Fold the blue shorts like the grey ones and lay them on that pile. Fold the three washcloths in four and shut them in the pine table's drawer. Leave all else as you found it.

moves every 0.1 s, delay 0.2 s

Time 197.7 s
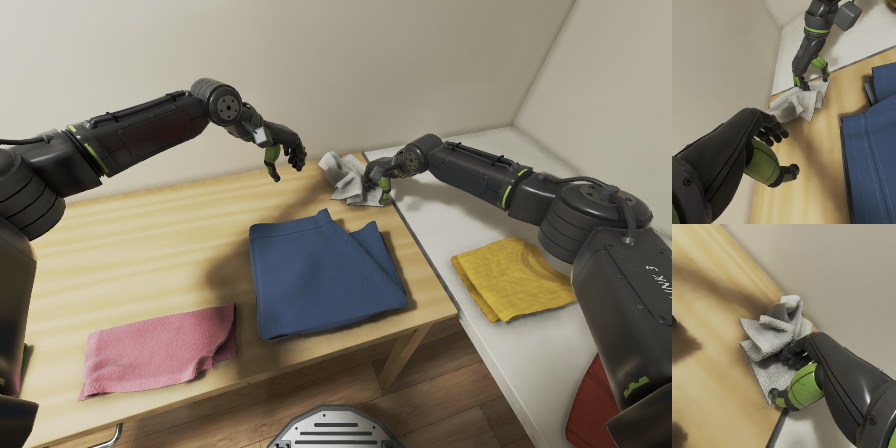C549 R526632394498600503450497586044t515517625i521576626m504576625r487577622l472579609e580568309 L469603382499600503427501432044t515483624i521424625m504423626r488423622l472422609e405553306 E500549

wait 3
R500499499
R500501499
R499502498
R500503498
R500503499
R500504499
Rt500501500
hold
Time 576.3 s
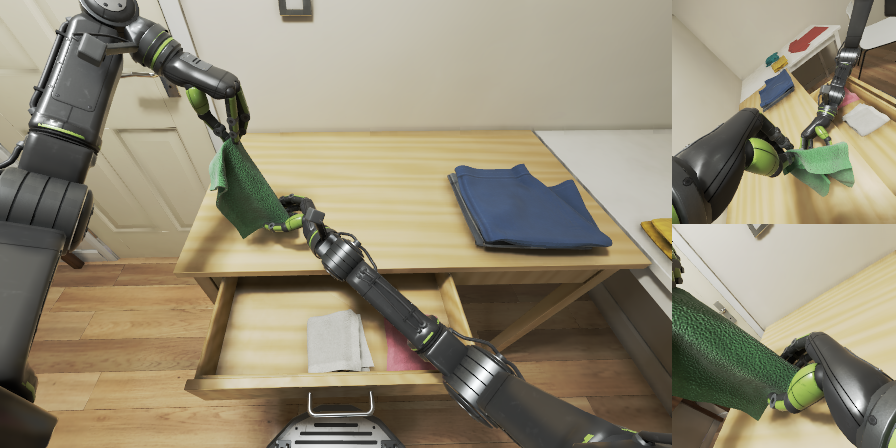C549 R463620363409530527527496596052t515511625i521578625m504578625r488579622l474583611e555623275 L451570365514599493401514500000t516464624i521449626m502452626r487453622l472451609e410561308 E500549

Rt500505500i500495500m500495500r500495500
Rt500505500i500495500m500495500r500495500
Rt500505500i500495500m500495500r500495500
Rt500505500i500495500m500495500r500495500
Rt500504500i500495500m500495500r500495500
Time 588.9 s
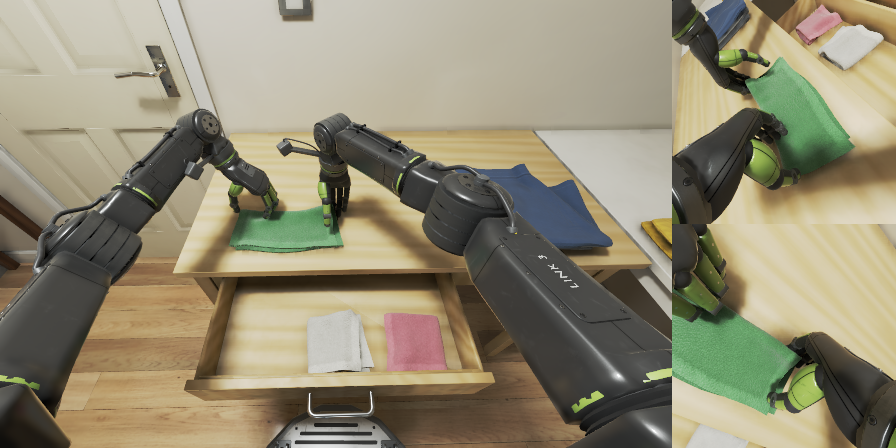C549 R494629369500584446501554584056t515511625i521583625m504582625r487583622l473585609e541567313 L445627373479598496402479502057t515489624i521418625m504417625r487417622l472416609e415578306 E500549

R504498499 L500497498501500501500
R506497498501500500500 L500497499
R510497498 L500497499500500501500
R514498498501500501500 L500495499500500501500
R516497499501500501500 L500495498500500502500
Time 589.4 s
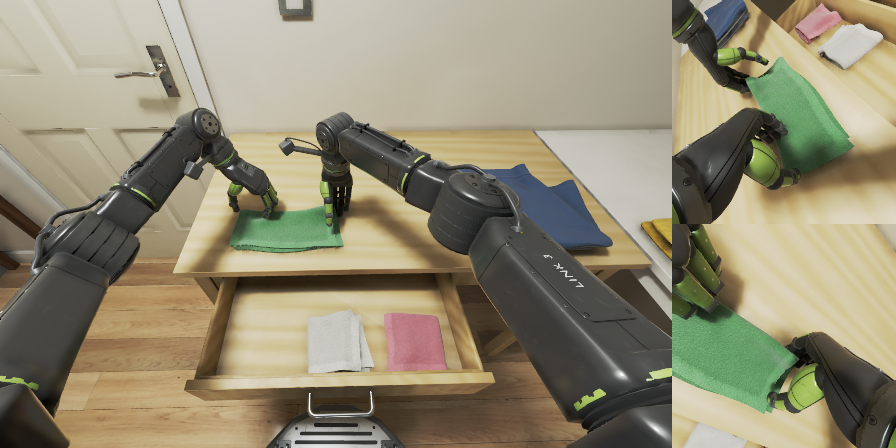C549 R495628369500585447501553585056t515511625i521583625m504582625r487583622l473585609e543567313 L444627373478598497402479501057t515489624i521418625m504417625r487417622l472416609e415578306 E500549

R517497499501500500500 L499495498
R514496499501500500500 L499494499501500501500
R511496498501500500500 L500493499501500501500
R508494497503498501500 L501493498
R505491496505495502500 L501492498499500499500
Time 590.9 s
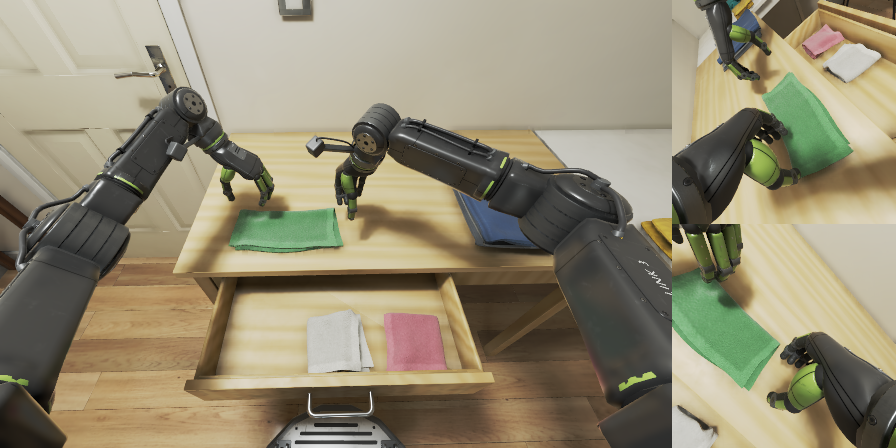C549 R505615364501596471471528591056t515511625i521583625m504582625r487583622l473585609e575567311 L445615372486599496401486501057t515489624i521418625m504417625r487417622l472416609e413575306 E500549

R498496494503486502500 L503496499499499498500
R497495494504486502500 L503496499
R497496494504486501500 L503497498500500499500
R496496494504487502500 L503496498500500499500
R495496494504487502500 L503496499500500498500
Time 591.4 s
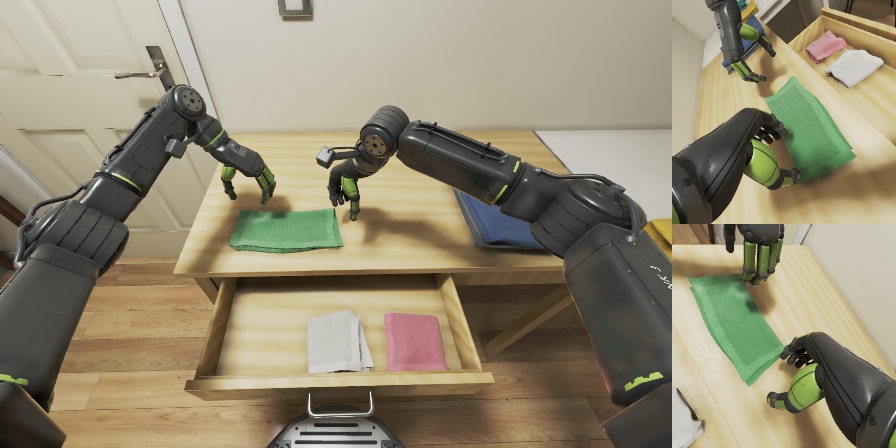C549 R504614362504597478449521584056t515511625i521583625m504582625r487583622l473585609e578568310 L446614372489599495401489501057t515489624i521418625m504417625r487417622l472416609e413574306 E500549

R495496494504486502500 L504496499
R494497495504486502500 L505496499500500499500
R494497495503487502500 L505496498500500498500
R493497494503487501500 L505496498
R492497494504486501500 L504497499500500499500
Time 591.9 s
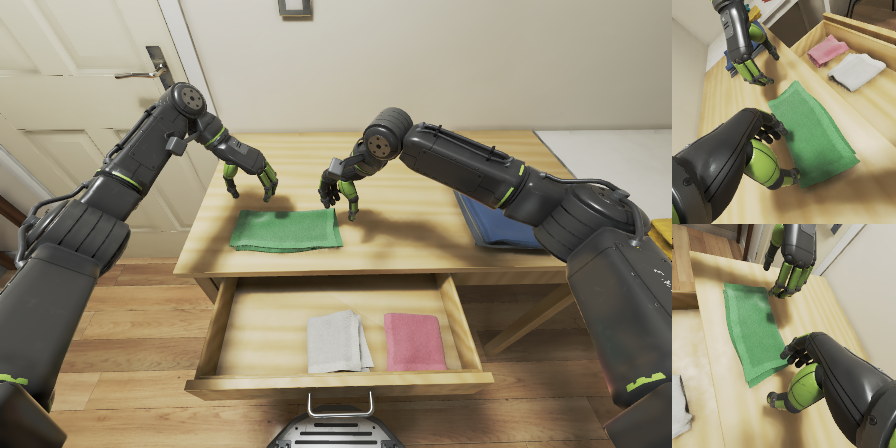C549 R500613360506599486429514569056t515511625i521583625m504582625r487583622l473585609e579569309 L448613372491599495400492501057t515489624i521418625m504417625r487417622l472416609e413574307 E500549

R492497494504486502500 L505497499500500498500
R492497494504487502500 L505497499
R491497494504487502500 L505498499500500499500
R490497494504486502500 L505498499500500499500
R489498495504486502500 L506498498500500498500
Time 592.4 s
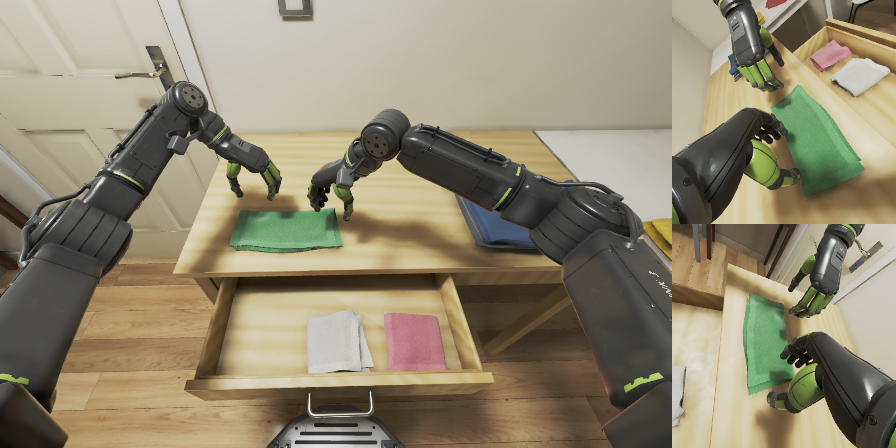C549 R496611358506600494413508549056t515511625i521583625m504582625r487583622l473585609e578570309 L450612372494600494400495501057t515489624i521418625m504417625r487417622l472416609e414574307 E500549

R489498495504487502500 L506498498
R489498495504487502500 L506498499500500498500
R489498494503486501500 L506498499
R488499494503486501500 L507498499499500499500
R488499495504487502500 L507498499499500499500
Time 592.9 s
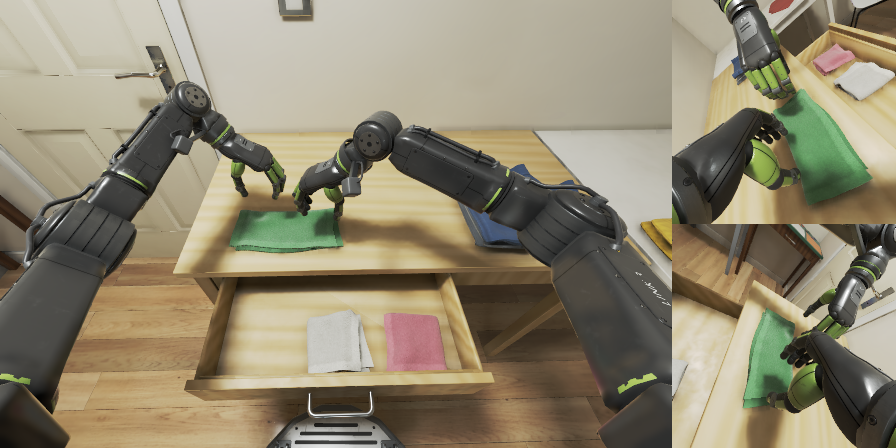C549 R490611356503600503403502525056t515511625i521583625m504582625r487583622l473585609e575572310 L453611372498600494400498501057t515489624i521418625m504417625r487417622l472416609e415574307 E500549

R491499496503490502500 L505498498500500499500
R496499497 L503499498
R500499498501499500500
hold
R501499499500500500500
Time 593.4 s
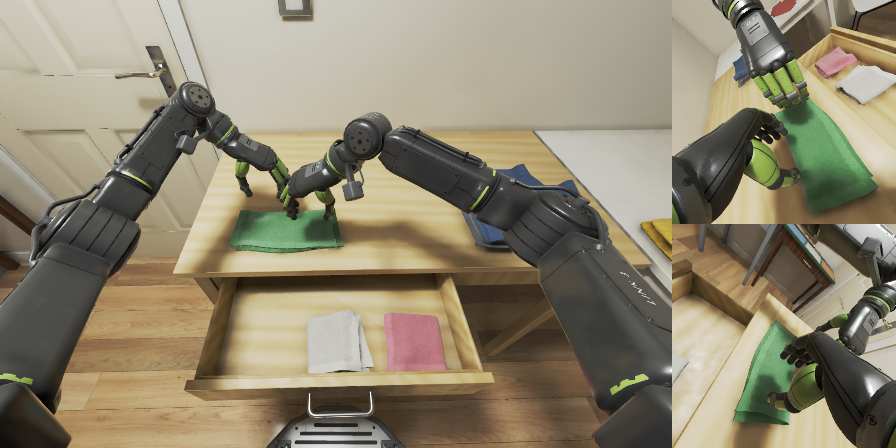C549 R485611354500600507400499508056t515511625i521583625m504582625r487583622l473585609e571573310 L456611372499600494400499501057t515489624i521418625m504417625r487417622l472416609e416575308 E500549

hold
hold
R502500499500499500500t500504500i500498500m500499500r500496500l500496500 L507499499500499499500t500496500i500502500m500501500r500504500l500504500
R504502498500497501500t500512499i500494500m500497500 L515499500t501487499i500506500m500503500
R506505497500495501500t500504500i500498500m500499500 L523501501500498498500t500495500i500502500m500501500
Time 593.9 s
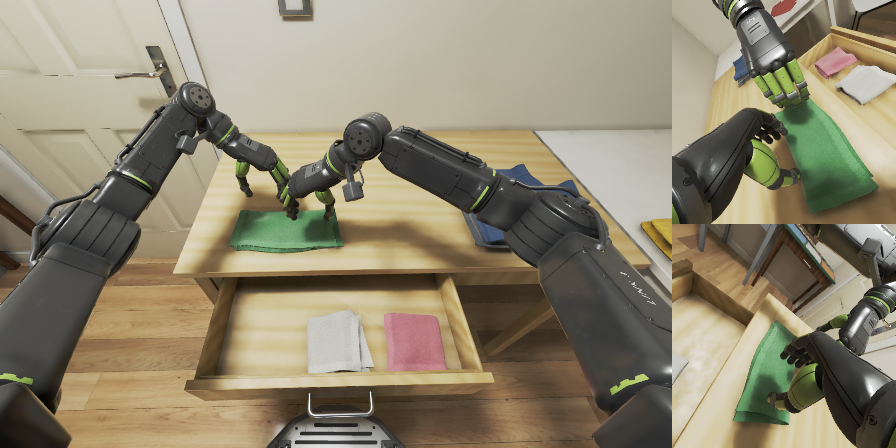C549 R485611354500600507400499508056t515511625i521583625m504582625r487582622l473584609e571573310 L456611372499600494400499501056t515489624i521418625m504417625r487417622l472416609e416575308 E500549

R506507497500495502500t500511498i500493499m500496499 L527502502500497498500t501487498i500507499m500505499
R505508498500494502500t500496500i500499500m500498500e502503499 L528505501500497498500t500504500i501500500m500502500
R504509498500494501500e500503499 L527506500500498498500i500499500
R503509499i500502501 L525507500t499508501
R502511499500499500500 L525509500500499499500
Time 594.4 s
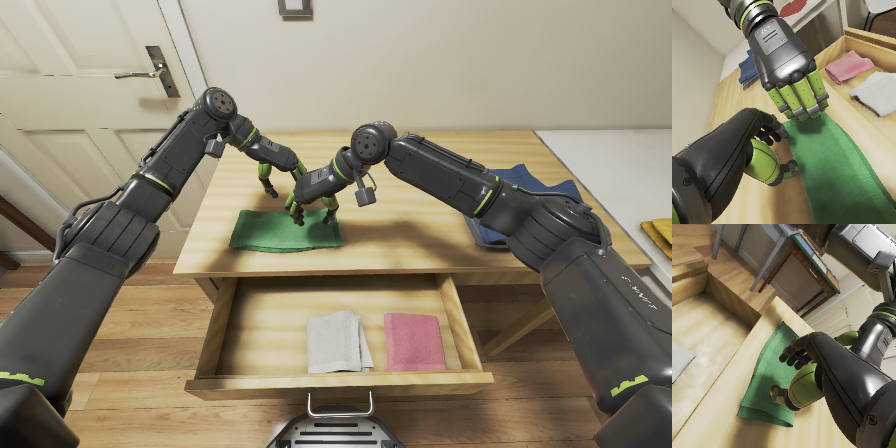C549 R487615353497600507400497498043t515520624i521576625m504578625r488579622l473581609e573575309 L469613373503600493400503496042t516479624i521423625m504422625r487421622l472419609e422577309 E500549

R502512500i500501500 L525513499
R502513501 L523515499
R501513501 L520515499
R501512502 L517515499
R501509501 L513512499
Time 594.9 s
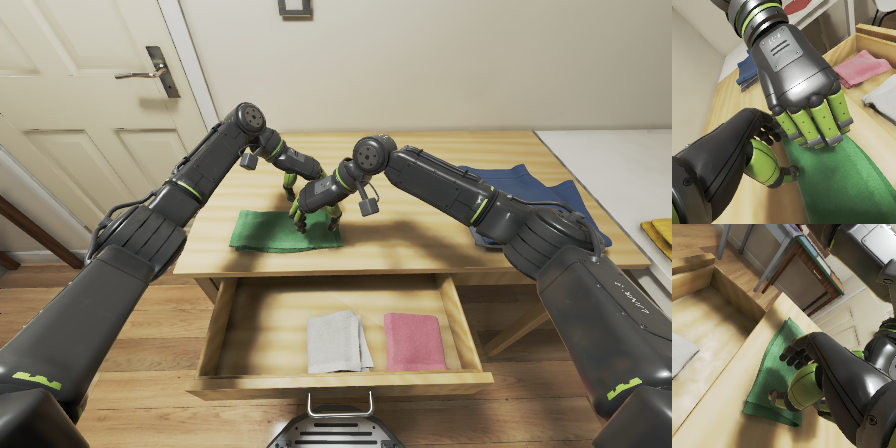C549 R488623354496600507400497496048t515515624i521578625m504578625r488579622l473581609e572579308 L483621374504600493400504495049t515485624i521421625m504421625r487421622l472419609e431580310 E500549

R500507500 L510509499
R500503500
L501500498
hold
L500499498
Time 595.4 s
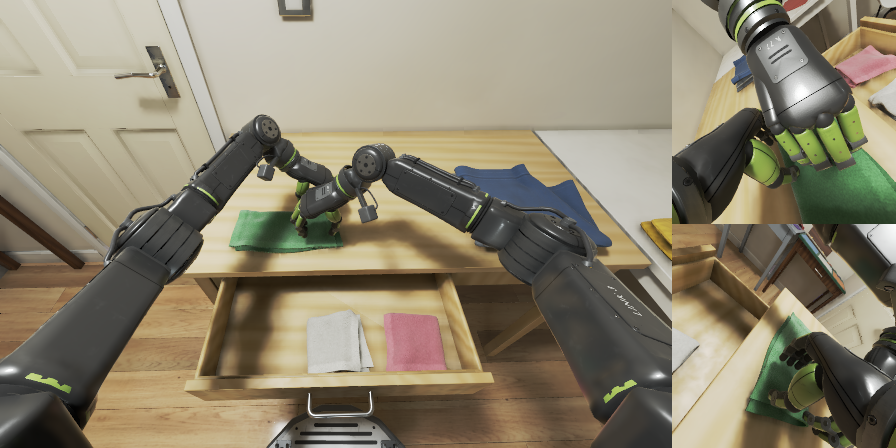C549 R488626355497600507400497496048t515515624i521579625m504578625r488579622l473581609e571581308 L487626374504600493400504495049t515485624i521421625m504421625r487421622l472419609e435581310 E500549

R500499499
R500501499 L500501499
R500504499 L499504499
R500506499 L499506498501500501500
R499508499500499500500 L499508498
R499508498 L499508499
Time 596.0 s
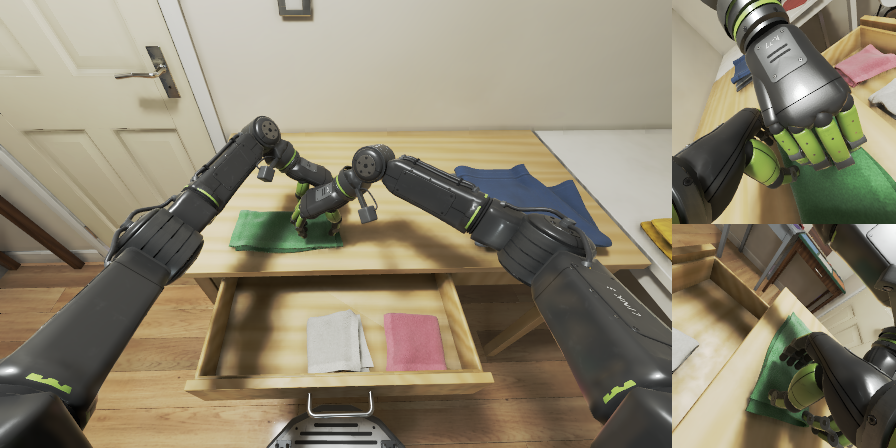C549 R488627355497600507400497496048t515515624i521579625m504578625r488579622l473581609e571582308 L487627374504600493400504495049t515485624i521421625m504421625r487421622l472419609e435582310 E500549

R499507498 L499507499
R499505499 L500505498
R500503499 L500503498
R500501499 L500501498
hold
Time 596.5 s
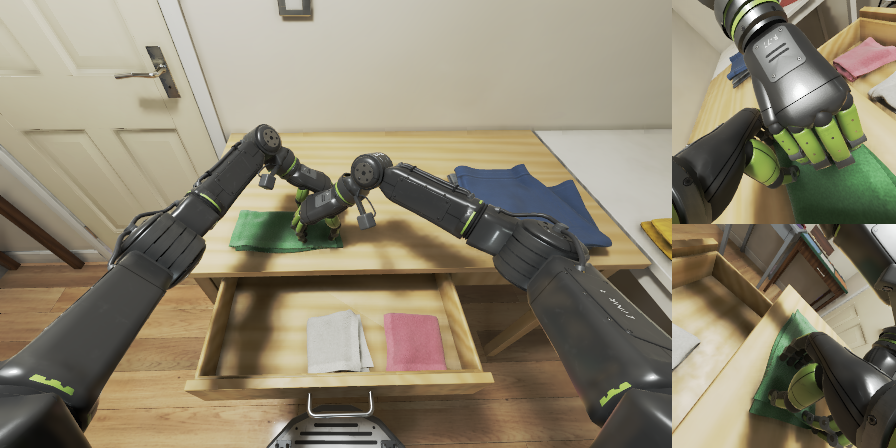C549 R487631355496600507400497495048t515515624i521579625m504578625r488579622l473581609e570584307 L487631374504600494400503495049t515485624i521421625m504421625r487421622l472419609e436583309 E500549

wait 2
R500500499t499500500 L500500499
R500502499 L500501498
R500503499 L500502498
R500503499
R500503499 L500502499t501499500
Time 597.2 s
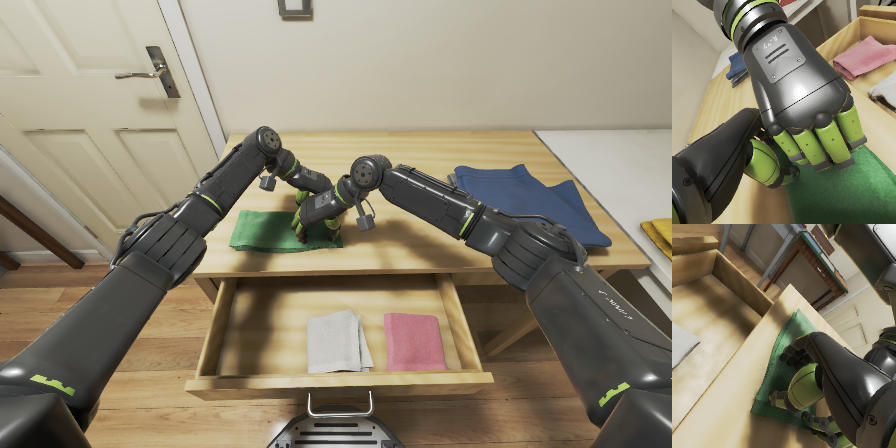C549 R487632355496600507400497495048t515515624i521579625m504578625r488579622l473581609e570584307 L487632374504600494400503495049t515485624i521421625m504421625r487421622l472419609e436584309 E500549

R500503499 Lm500501500
R500504500t500501501 L500503498
hold
hold
R501504499i499500500
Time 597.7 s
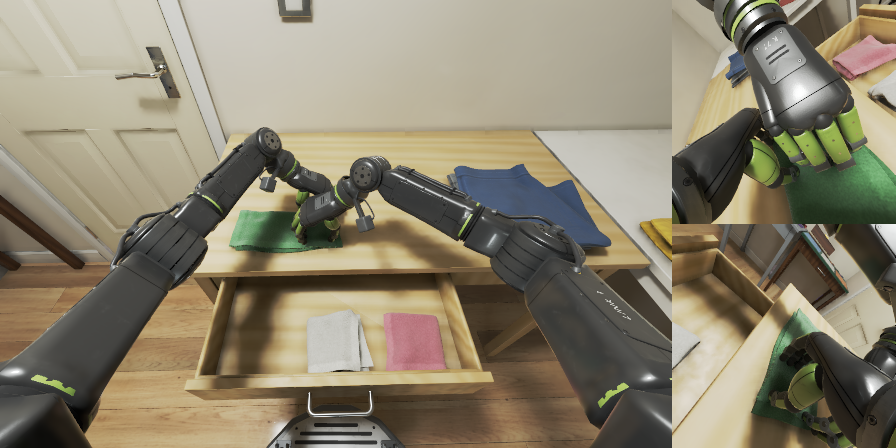C549 R487633355497600507400497495049t515515624i521578625m504578625r488579622l473581609e569585307 L487633375504600494400503495049t515485624i521421625m504422625r487421622l472419609e436584310 E500549

Lr500500499
hold
Rt499502499 Lt502499501i501501501
Rt500505499i500495500m500495500r500495500l500495500 Lt501495500i500505500m500505500r500505500l500507500
L500504499
Rt500505500i501495500m500495500r500495500l500495500 Lt500495500i500506500m500505500l500507500
Ri501495500m500495500r500494500l500495500 Lt500495500i500505500m500505500r500504500l501506500
R500504499t500505500i500495500m500495500r500494500l500495500 Li500505500m500505500r500504500l501506500
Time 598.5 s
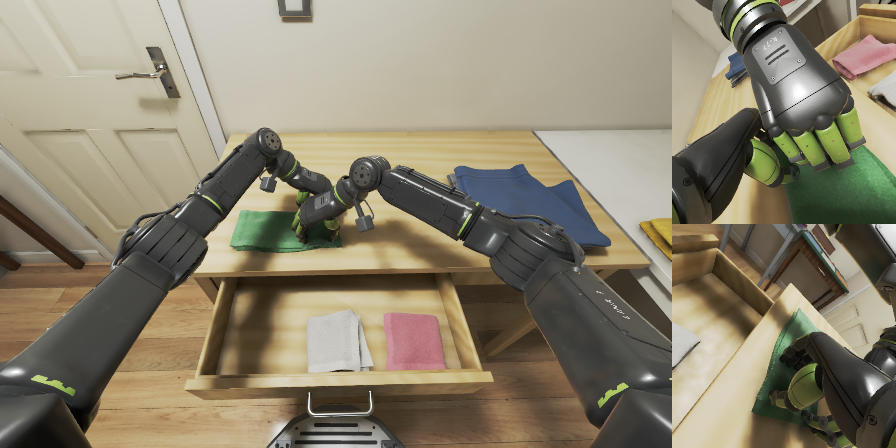C549 R487633355497600507400497495044t515516624i520575625m504575625r488575622l472577609e569584308 L487633375504600494400503495044t515484624i521425625m504425625r487425621l472425609e437583310 E500549

Rt501500500i500495500m500495500r500494500l500495500 Lt500495500i500505500m500505500r500504500l500505500
Ri500495500m500495500r500494500l500495500 Lt500494500i500505500m500504500r500504500l500505500
Rt501500500i500495500m500494500r500494500l500495500 Lt500494500i500505500m500504500r500504500l500504500
Ri500494500m500494500r500494500l500495500 Lt500493500i500506500m500504501r500504500l500505500
Ri500494500m500494500r500494500l500495500 Lt500493500i500506500m500504501r500504500l500504500
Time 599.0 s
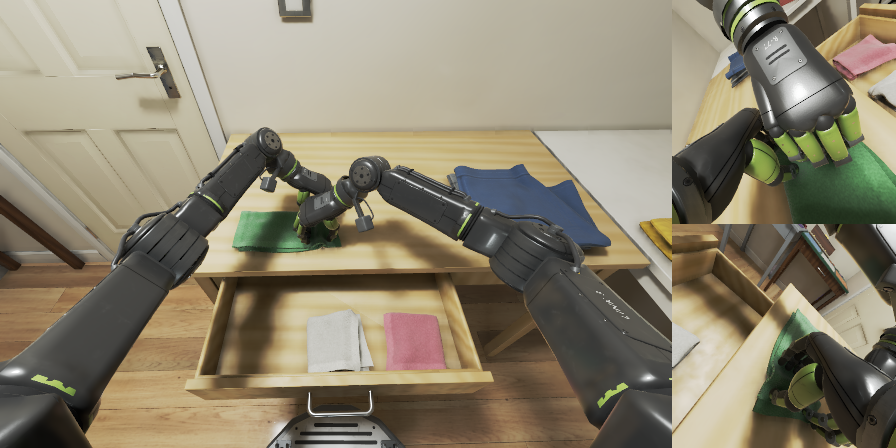C549 R487633355497600507400497495036t514517624i521568626m504567626r488565622l472568609e569585308 L487633375503600494400503495033t515480625i521433626m504432625r487432621l472434609e437583310 E500549

Ri500494499m500494499r500494500l500495500 Lt500492499i500506499m500505500r500504500l500504500
Ri500494499m500494499r500494500l500495500 Lt500492500i500507500m500506500r500504500l500504500
Ri500494500m500494500r500494500l500495500 L500504498t500493500m500505500r500504500l500504500
Rm500495500r500494500l500495500 Lt500493500i500506500m500505500r500504500l500504500
Ri500495500m500494500r500494499l500495500 Lt500498499i500508499m500505500r500504500l500504500
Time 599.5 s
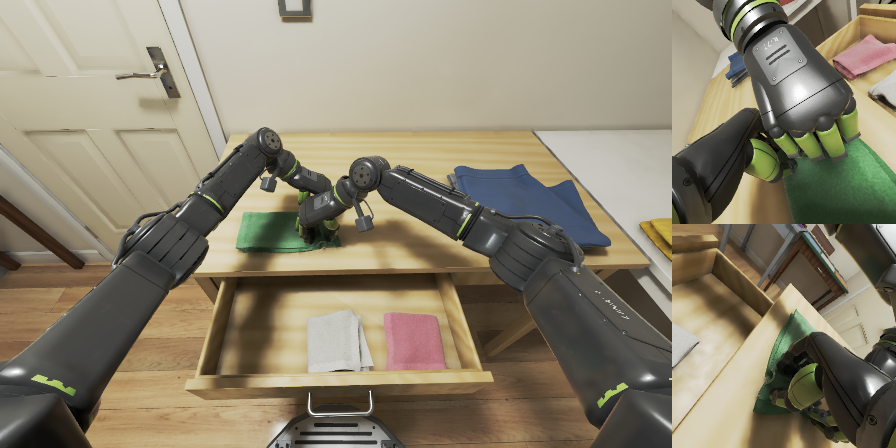C549 R487633355496600507400497495029t515517624i521561625m504560625r488557622l472561609e569585308 L487633375504600494400503495021t515474625i521440626m504438625r487438621l472440609e437583310 E500549

Ri500494499m500494499r500494499l501494500 Li500508499m500505500r500504500l500504500
R502505499i500494500m500494499l501494500 Li500508499m500506500r500504500l500504500
Ri500495500m500494499l501494500 Li500507498m500506499r500504500l500505500
Ri500494499m500495500 L499504498i499503499m500506500r500504500l501504500
Rt501512499m501498499 Lm500506500r500504500
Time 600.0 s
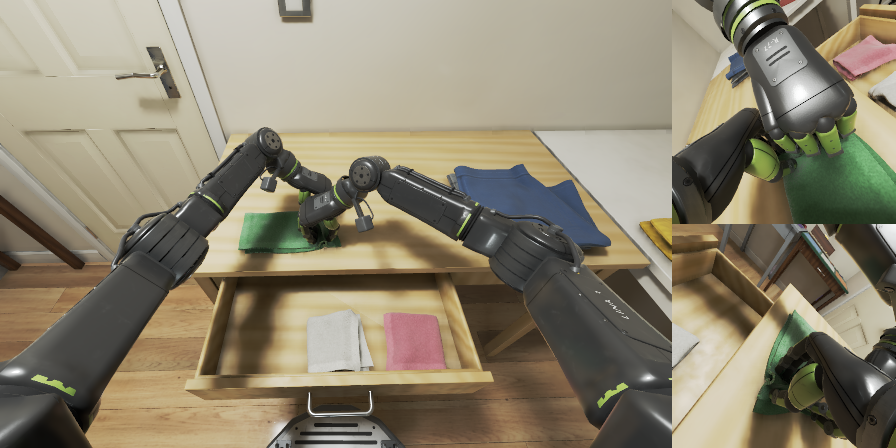C549 R487633355496600507400497495021t515517624i521554626m504552625r487549622l472552609e569585308 L487633375504600494400504495014t515474625i522446627m504445626r487444621l472447609e437583310 E500549

Rt502527495i499488495m501495497 Lr500504500
Rt504539488i498482491m501492495 Lt501487498i500507498m500502499r500505500l500501500
R501504499t505538486i497481491m501490495 Lt502473492i499515494m500505496
Rt505535486i497481490m501489495 Lt504462485i498521491m501509495
R500504499t506535486 Lt504461482i497522489m501511494
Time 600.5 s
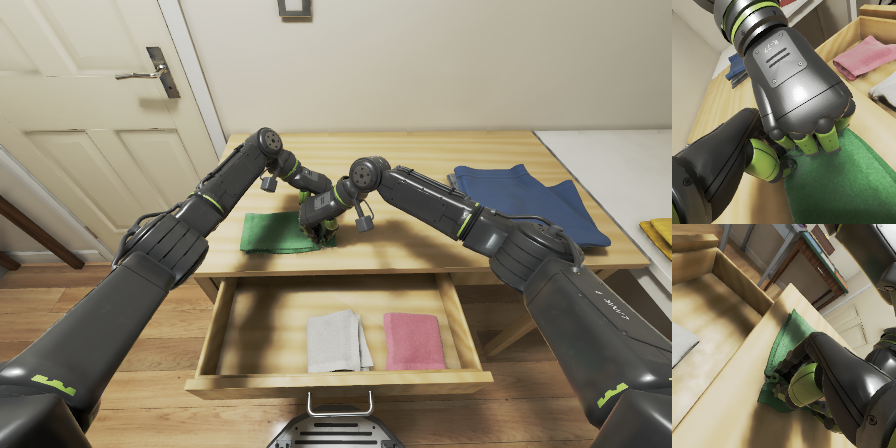C549 R487633356496600507400497495005t514527623i521547624m504548624r487548622l473548609e569585308 L487633375504600494400504496010t515474625i521448626m504450626r487451621l473451609e437584310 E500549

Rt505537485 L499504499
R500505498 L500504499i497522489m501512494
R499505498t505537484 L500504499t505462483m503511495
hold
R499504498 L500504498
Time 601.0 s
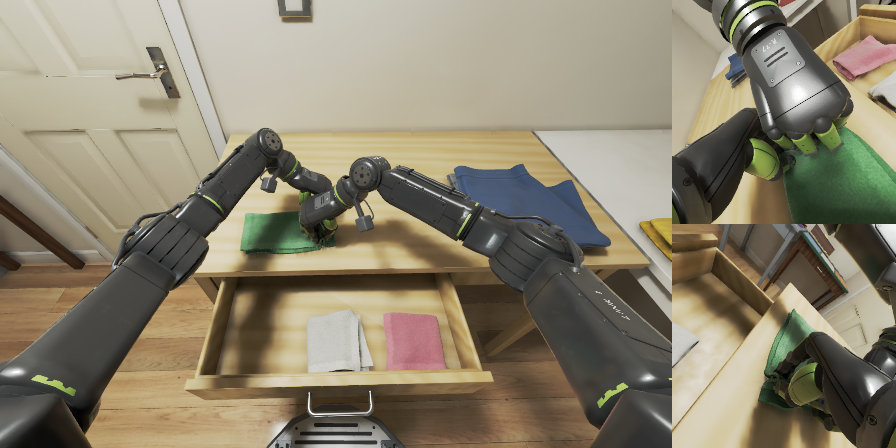C549 R487633356496600507400497495004t514529624i522547625m507548626r487548622l473548609e569585308 L487633375504600494400503495004t515469624i522450626m504450625r487453621l472451609e437584310 E500549

L501504498m497512494
R499504498
R499504498 L501504498
R498505498 Lt504462482m502513494
L500504499t504461482
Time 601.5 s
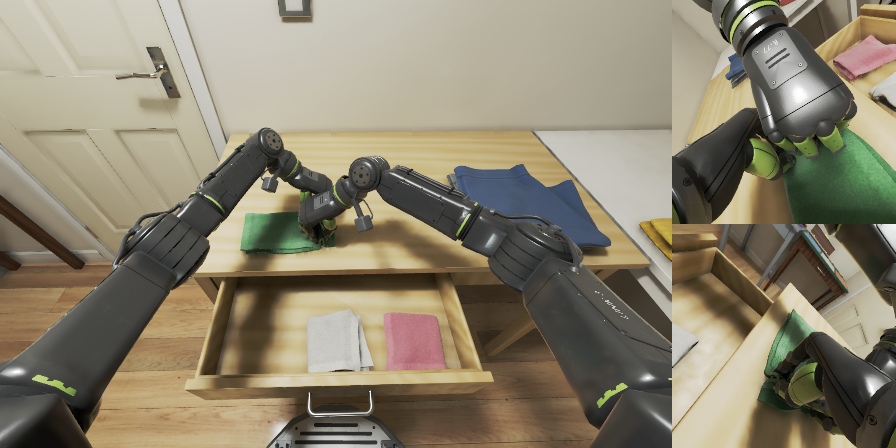C549 R487633356497600507400497495004t514529624i522547625m507548626r487547621l473548609e569585308 L488633375504600494400503495003t515469624i522450626m503451625r487453621l472451609e437583310 E500549

R499504498 L501504499m503512494
R499504498
R498504498
L501504498
Lt504461482
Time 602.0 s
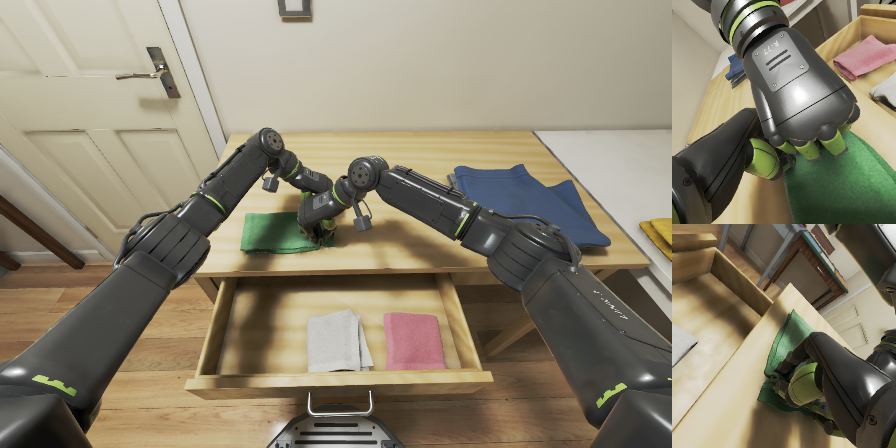C549 R486633356497600507400497495004t514529624i522547625m507548626r487547621l473548609e568585308 L488633375504600494400503495003t516469624i522450626m503451626r487453621l472451609e437583310 E500549

R499504498 L501504498
hold
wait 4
R498494498 L499494498
R496484498 L498484498500500499500
R493475498500500499500 L495475499500500498500
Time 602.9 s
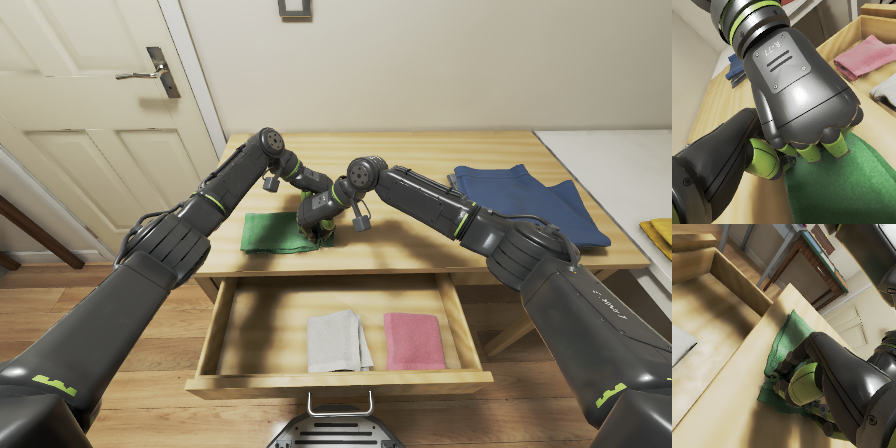C549 R486633356497600507400497495004t514529624i522547625m507548626r487547621l473548609e568585308 L488633375504600494400503495003t516469624i522450626m504451626r487453621l472451609e437583310 E500549

R491470498500500498500 L492469498500500498500
R490469498500500498500 L489468498500500498500
R489470498500500498500 L488469498500500497500
R488470498500500497500 L487470498500500497500
R487471499500500497500 L487471498500500497500
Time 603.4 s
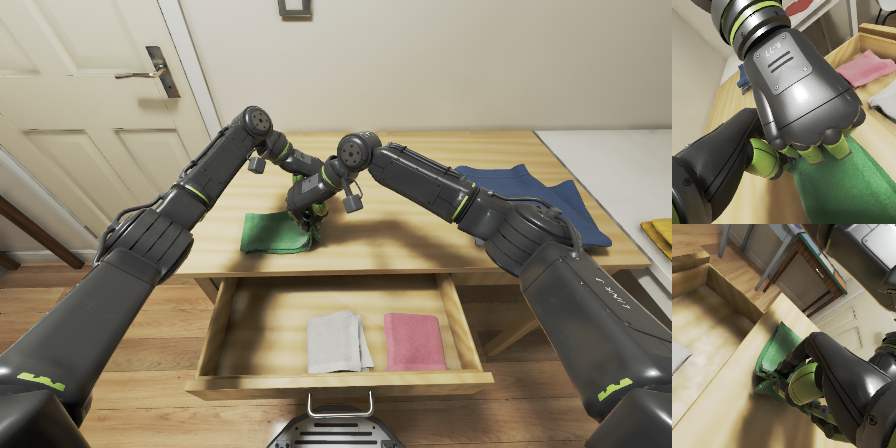C549 R482619355499600507400500495003t514529624i522548625m507548626r487547621l473548609e566578310 L484619374507600494400506495003t516468624i522450626m504450626r487453621l472451609e432581310 E500549

R486471499500500497500 L487471499
R486471498500500497500 L486471499499501498500
R486471497500500497500e482476506 L487471498499501496500
R487471498500500497500e483476504 L487470497500500496500
R487470497500501496500 L486470497500500496500
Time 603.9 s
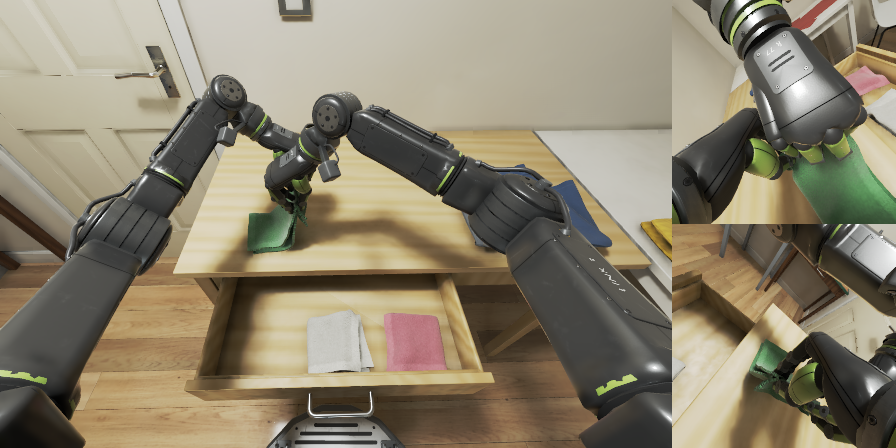C549 R474604354505600507400505495003t514529624i522547625m507548626r487547621l473548609e558569314 L477603374512599493401512496003t516468624i522449626m504450626r487453621l472451609e426576310 E500549

R486470496500501496500 L486470497500501496500
R488471496500501496500 L488471495500501496500
R491472494500500496500e484475500 L492472494500501496500e497493501
R495472489500500496500e491469499 L495472489500501497500e491492499
R498472484500500496500e497468498 L497472483500500497500e485496496
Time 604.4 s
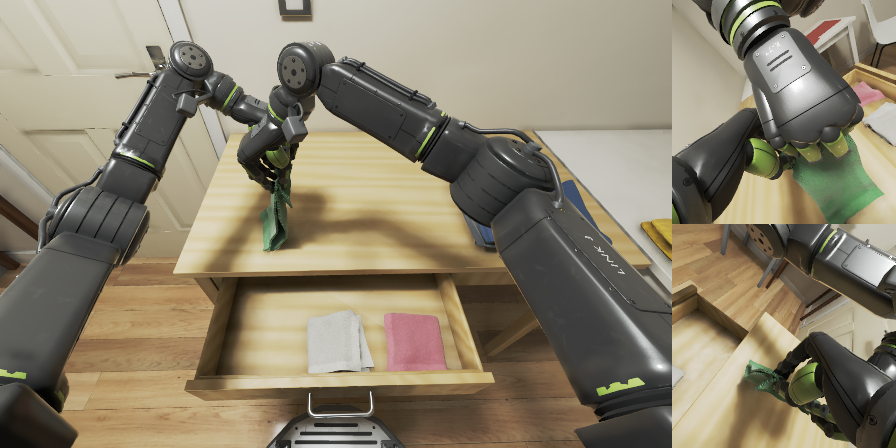C549 R467587353513599506401513496003t514529624i521547625m507548625r487547621l473548609e547553315 L470586372521598494402521497003t516468624i522449626m504450627r487453621l472451609e421570310 E500549

R499477478500500497500e501476498 L499477478500500496500e484503493
R500485474500500497500 L500485474499500496500
R502492472500501497500 L502492472499500497500
R505497471499501497500 L505497471499501497500
R508499469499500497500 L508498469499501497500
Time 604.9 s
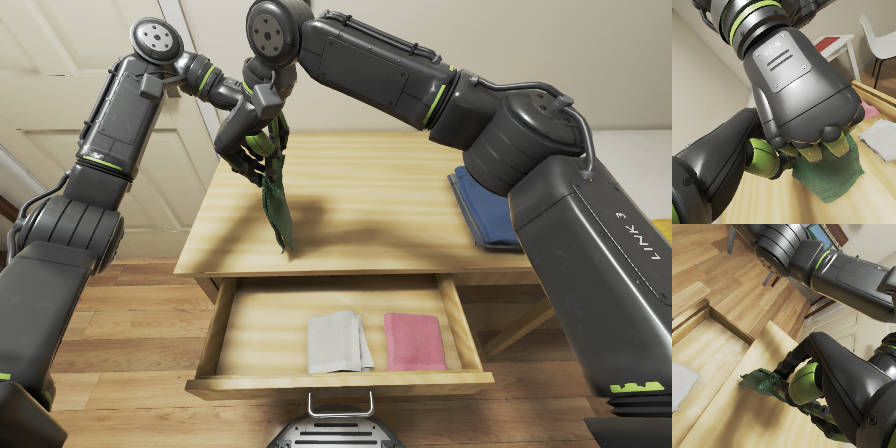C549 R466577343519598506402519497003t514529624i521547625m507548625r487547621l473548609e547543314 L469576362526596493403526497003t516467624i522449626m504450627r487453621l472451609e414572307 E500549

R510498467499500497500 L509498468500501497500
R510498467500501497500e512493499 L511498468500501497500
R511499468500501497500e511494499 L511499468499501497500
R512500469e512496499 L511500470
R512502471499500499500e513499499 L512502471
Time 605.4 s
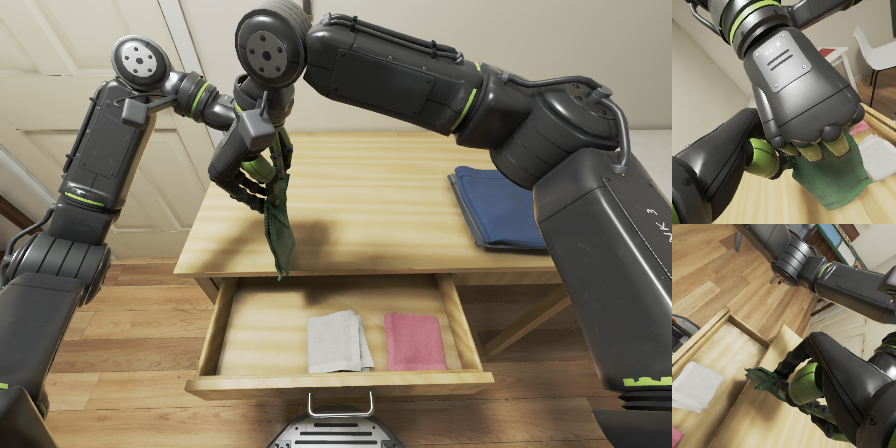C549 R470577327524597506403524498003t514529624i521547624m507547625r487547621l473548609e554540314 L473576346531595493405531499003t516467624i522449626m504450627r487453621l472451609e407581301 E500549

R513507471e514501499 L514506471
R514511471 L514511471
R515514473 L514514473
R515517475 L514517476
R514518480e512517501 L513518481
